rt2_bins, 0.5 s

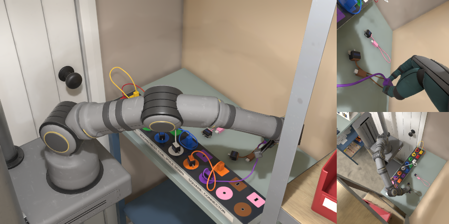R 547 -237 952, 31 4 -95, 37 92 16, 5, tips 12 27 104, 13 51 105, 5 37 57. Base. Camera -250 -778 1838, 48 59 -65, 78 -62 1

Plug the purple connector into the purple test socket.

0 105 146 157 158 164 79 255 128 130 127 129 125 127 128 128 127 128 128 128
